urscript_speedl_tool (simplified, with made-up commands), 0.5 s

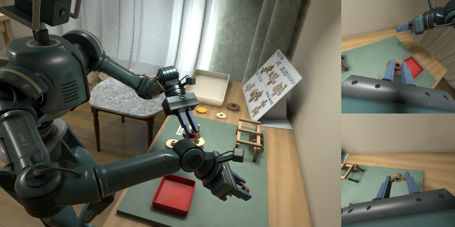R 229 515 496, 78 61 14, 11 9 -99, 37. L 102 475 697, 41 56 -72, -87 -1 -50, 18. Base. Camera 1527, 4 51 86, 100 -7 0

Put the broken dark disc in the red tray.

right: speedl(in_tool([0.000, 0.000, 0.000, 0.00, 0.00, 0.00]), a=5)
right: rq_move(192)
left: speedl(in_tool([-0.028, 0.149, 0.160, -0.10, 0.00, 0.06]), a=5)
left: rq_move(252)
set_base([0.000, 0.000, 0.000])
